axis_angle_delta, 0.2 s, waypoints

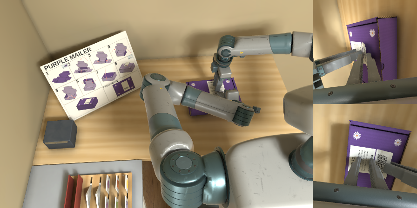R 634 -20 89, 0 0 -100, -100 -3 0, 25. L 567 -23 101, 79 3 -61, -61 -2 -79, 12. Base. Camera -111 297 1081, 56 -2 -83, -8 -100 -3

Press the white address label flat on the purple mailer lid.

right position: 0.0 0.0 -0.8; rotation: -0.19 0.96 0.19 0.4; gripper: 2.7
left position: -2.6 0.0 1.1; rotation: -0.62 0.79 0.00 0.8; gripper: 2.2
base: 0.0 0.0 0.0
